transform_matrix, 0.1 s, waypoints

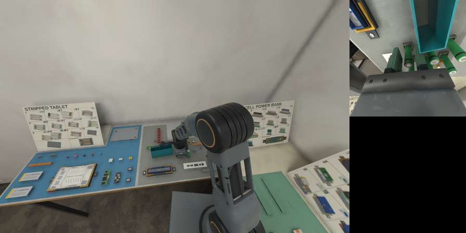R 389 174 870, 0 0 -100, 98 20 0, 31. Base. Camera 22 173 1530, 72 6 -69, 8 -100 0
matrix: -0.196 0.981 0.003 0.389 0.981 0.196 -0.001 0.174 -0.002 0.002 -1.000 0.870; gripper: 0.031
base: 0.000 0.000 0.000

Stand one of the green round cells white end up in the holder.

matrix: -0.200 0.980 -0.004 0.389 0.980 0.200 0.000 0.174 0.001 -0.004 -1.000 0.870; gripper: 0.000
base: 0.000 0.000 -0.001
